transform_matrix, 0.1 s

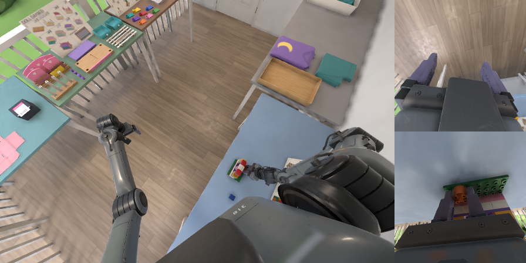R 69 -334 789, 34 16 -93, -41 91 0, 30. L 607 188 979, 0 0 -100, 0 -100 0, 94. Base. Camera 205 -28 1731, 27 -17 -95, -53 -85 0
right matrix: -0.845 -0.412 0.341 0.069 -0.382 0.911 0.156 -0.334 -0.375 0.001 -0.927 0.789; gripper: 0.030
left matrix: 1.000 0.000 0.000 0.607 0.000 -1.000 0.000 0.188 0.000 0.000 -1.000 0.979; gripper: 0.094
base: 0.000 0.000 0.000

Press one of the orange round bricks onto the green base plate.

right matrix: -0.846 -0.411 0.339 0.070 -0.383 0.911 0.152 -0.334 -0.371 -0.001 -0.929 0.788; gripper: 0.044
left matrix: 1.000 0.000 0.000 0.607 0.000 -1.000 0.000 0.188 0.000 0.000 -1.000 0.980
